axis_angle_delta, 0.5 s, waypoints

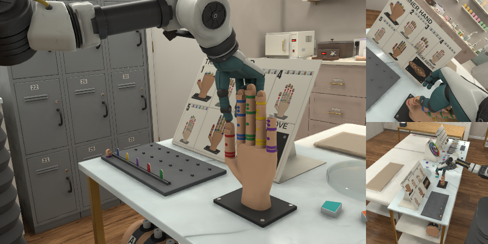R 492 -542 175, 0 -1 -100, 99 14 0, 25, tips 16 27 124, 23 67 126, 6 68 125, -10 40 66, -21 39 60. Base. Camera -3 -1021 331, 58 78 -24, 79 -61 -5

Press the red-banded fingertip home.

position: -0.3 1.3 2.1; rotation: 0.17 -0.13 0.98 1.7; gripper: 0.7; thumb: -0.1 0.7 -0.2; index: 0.0 -0.5 -0.2; middle: 0.0 -0.5 -0.2; ring: 0.0 0.0 -0.3; little: 0.1 0.1 -0.3
base: 0.0 0.0 0.0
